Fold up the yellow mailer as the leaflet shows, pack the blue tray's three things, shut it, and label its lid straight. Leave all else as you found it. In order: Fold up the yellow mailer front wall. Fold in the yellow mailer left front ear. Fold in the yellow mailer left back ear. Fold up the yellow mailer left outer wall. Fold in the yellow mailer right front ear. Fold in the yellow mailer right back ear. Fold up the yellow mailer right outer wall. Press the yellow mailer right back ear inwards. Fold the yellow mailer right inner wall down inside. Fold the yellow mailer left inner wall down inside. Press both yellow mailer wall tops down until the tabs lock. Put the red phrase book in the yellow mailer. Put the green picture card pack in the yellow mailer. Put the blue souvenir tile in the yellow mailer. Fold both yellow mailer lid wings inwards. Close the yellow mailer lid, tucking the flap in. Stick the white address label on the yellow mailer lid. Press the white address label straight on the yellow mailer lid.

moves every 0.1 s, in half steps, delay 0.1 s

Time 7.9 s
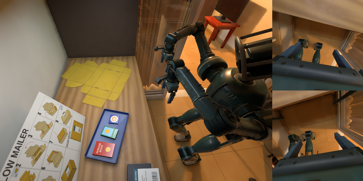C548 R560650448500600500486500599110e617595496 L552649377499600500486500599110e582603308

hold
R500496500 L500496500
R500486500e500486500 L500486500e500486500
R500474500e500472500 L500474500e500472500
R500462500e500462500 L500462500e500462500
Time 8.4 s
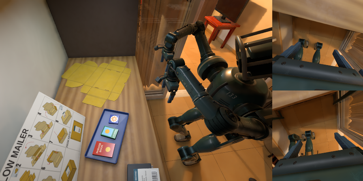C548 R560647448500600500486500599110e617594496 L552647377499600500486500599110e582602308

R500452500e502458499 L500454500e501458502
R500448500e502456499 L500450500e501456502
R500456500e500458500 L500456500e500458500
R500458500e500456500 L500456500e500458500
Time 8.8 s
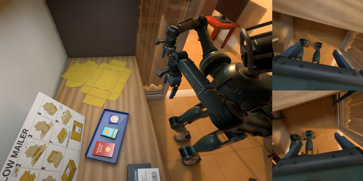C548 R560637448500600500486500599110e618585496 L552637377499600500485500599110e582593308

R500460500e500458500 L500458500e500458500
R500458500e500458500 L500458500e500458500
R500460500e500460500 L500460500e500458500
R500462500e500460500 L500462500e500460500
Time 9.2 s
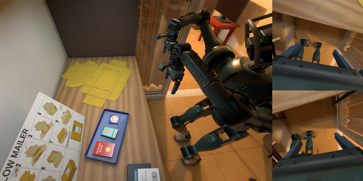C548 R560628448500600500486500599110e618575496 L552627377499600500486500599110e582584308

R500460500e500460500 L500460500e500460500
R500458500e500460500 L500458500e500460500
R500460500e500460500 L500462500e500460500
R500464500e500460500 L500464500e500462500
